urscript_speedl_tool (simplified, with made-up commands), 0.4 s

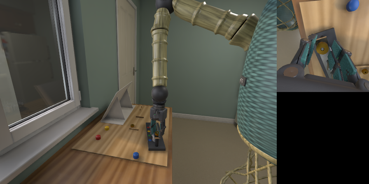R 113 438 684, 0 100 0, -82 0 57, 40. Base. Camera 563, 0 28 96, 100 -1 0

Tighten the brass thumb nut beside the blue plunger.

speedl(in_tool([0.000, 0.000, -0.001, 0.01, -0.01, -1.19]), a=5)
rq_move(255)
set_base([0.000, 0.000, 0.000])
